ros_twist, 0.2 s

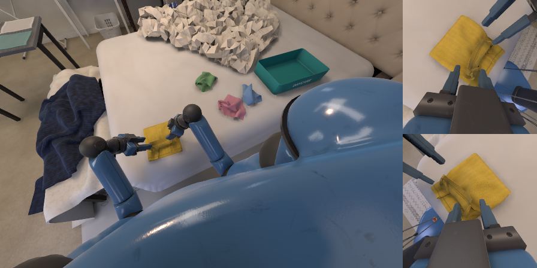R 458 -37 84, 31 47 -83, 83 -55 0, 45. L 456 91 88, 20 -56 -81, -94 -34 1, 45. Base. Camera 88 -29 691, 42 -22 -88, -45 -89 0

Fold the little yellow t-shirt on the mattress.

right_twist: {linear: {x: 0.005, y: 0.020, z: -0.032}, angular: {x: 0.00, y: 0.00, z: 0.06}}
right_gripper: {position: 0.045}
left_twist: {linear: {x: -0.012, y: -0.014, z: -0.019}, angular: {x: 0.00, y: 0.00, z: -0.04}}
left_gripper: {position: 0.045}
cmd_vel: {linear: {x: 0.000, y: 0.000}, angular: {z: 0.00}}
